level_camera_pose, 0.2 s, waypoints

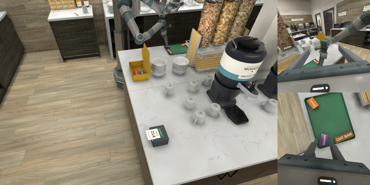R 351 1044 1937, 34 94 -6, -19 0 -98, 53. L 379 733 2159, -43 17 -88, -90 -3 44, 128. Base. Camera 1110, 0 70 71, 100 0 0
R588761734534594494481500402053 L595683790457517412410497544128 B500500500

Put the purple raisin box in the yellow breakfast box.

R591768734534594494482500402053
